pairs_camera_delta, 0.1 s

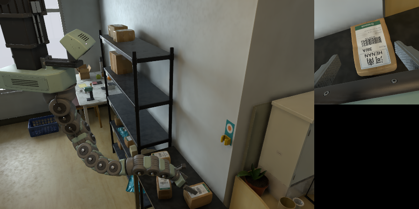R 193 471 1321, 64 54 55, 35 44 -83, 110. Base. Camera 1145, -1 -90 -44

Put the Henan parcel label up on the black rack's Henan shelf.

position x=+10 y=+3 z=-3 rotation rx=-0.9 ry=+1.0 rz=-2.0 | base forward=+0 left=+0 turn_left=+0.0
